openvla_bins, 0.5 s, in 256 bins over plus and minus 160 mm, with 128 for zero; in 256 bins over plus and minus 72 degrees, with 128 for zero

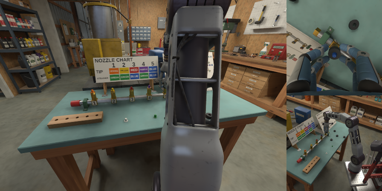R 145 -65 703, 0 89 46, -63 35 -69, 28, tips 18 -22 147, 18 22 147, -18 21 147, -18 -22 147. Base. Head -47 27. Camera 366, 0 -89 -46

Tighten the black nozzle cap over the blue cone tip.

128 128 128 128 108 118 57 128 128 128 128 128 128 128 128 128 128 128 128 128 128 128 128 128
